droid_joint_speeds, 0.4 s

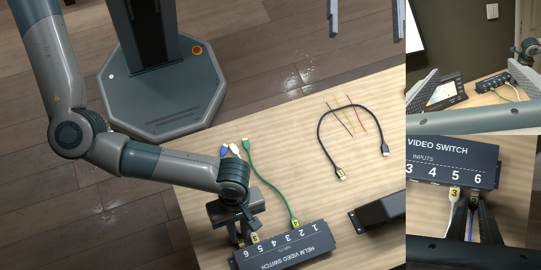R joints 68 6 -78 68 -134 79 61, 772 21 27, 39 0 -92, 0 -100 0, 19. L joints -21 44 45 142 -100 45 -7, 483 397 338, 91 -42 -7, -42 -91 1, 128. Torso joints 665. Camera 821 -101 1049, -31 12 -94, 34 94 1

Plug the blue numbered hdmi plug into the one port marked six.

[0.01, -0.01, 0.00, -0.06, 0.01, -0.04, -0.06, 1.00, 0.00, 0.00, 0.00, 0.00, 0.00, 0.00, 0.00, 0.00, 0.000]
